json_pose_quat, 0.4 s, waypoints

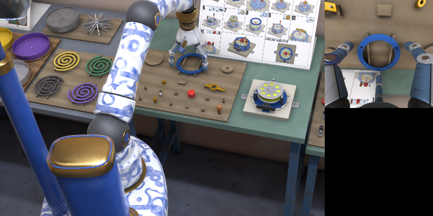R 615 -196 35, 0 -1 -100, 70 72 0, 125, tips 0 -70 146, 61 35 147, -61 35 147. Base. Camera -878 -301 1317, 69 11 -71, 5 -99 -10
{"arm": {"position": [0.615, -0.196, 0.035], "rotation": [0.004, 0.376, 0.927, -0.003], "gripper": 0.125, "thumb": [0.000, -0.070, 0.146], "index": [0.061, 0.035, 0.147], "middle": [-0.061, 0.035, 0.147]}, "base": [0.000, 0.000, 0.000]}

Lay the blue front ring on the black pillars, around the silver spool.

{"arm": {"position": [0.615, -0.196, 0.027], "rotation": [0.004, 0.384, 0.923, 0.000], "middle": [-0.061, 0.036, 0.147]}}
